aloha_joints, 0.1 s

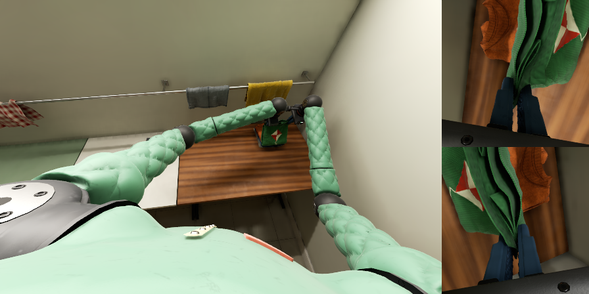R joints 32 15 -13 83 30 -92 -97, 919 -246 216, 28 22 -93, 88 32 34, 8. L joints 52 9 -65 80 30 -87 -13, 872 -115 217, 36 2 -93, -88 -32 -35, 7. Torso joints 928. Base. Camera 139 15 897, 57 14 -81, 24 -97 0
[0.907, 0.159, -1.133, 1.389, 0.530, -1.523, -0.224, 0.06, 0.555, 0.261, -0.231, 1.454, 0.519, -1.601, -1.701, 0.07, 0.928, 0.000, 0.000, 0.000]

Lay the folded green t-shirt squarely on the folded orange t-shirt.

[0.912, 0.154, -1.133, 1.341, 0.525, -1.486, -0.246, 0.05, 0.576, 0.248, -0.241, 1.399, 0.514, -1.553, -1.715, 0.05, 0.928, 0.000, 0.000, 0.000]
